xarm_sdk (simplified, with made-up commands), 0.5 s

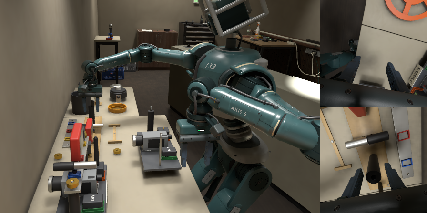R 571 -325 102, 1 2 -100, 100 -2 1, 48. L 249 359 203, 0 1 -100, 100 2 0, 57. Base. Camera 480 1034 628, -17 -92 -35, -99 17 4
right.set_servo_cartesian([571.0, -325.4, 102.1, 179.5, -0.9, 89.0])
right.set_gripper_position(372)
left.set_servo_cartesian([249.1, 358.9, 202.6, 179.8, -0.5, 91.3])
left.set_gripper_position(444)
base.move(0.0, 0.0, 0.0)

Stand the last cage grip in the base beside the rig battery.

right.set_servo_cartesian([571.3, -325.6, 101.3, 179.4, -0.9, 89.1])
right.set_gripper_position(125)
base.move(-0.3, 0.0, 0.0)
